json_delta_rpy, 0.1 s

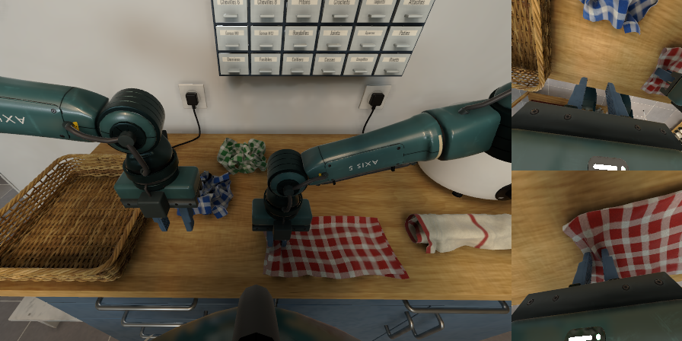R 371 -48 914, 1 1 -100, 0 -100 -1, 19. L 343 145 1022, 0 0 -100, 0 -100 0, 35. Base. Head 0 42. Camera 113 0 1359, 74 0 -67, 0 -100 0

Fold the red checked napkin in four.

{"right": {"position": {"x": 0.0, "y": -0.6, "z": 0.0}, "rotation": {"roll": 0.4, "pitch": -0.2, "yaw": 0.0}, "grip": 0.13}}
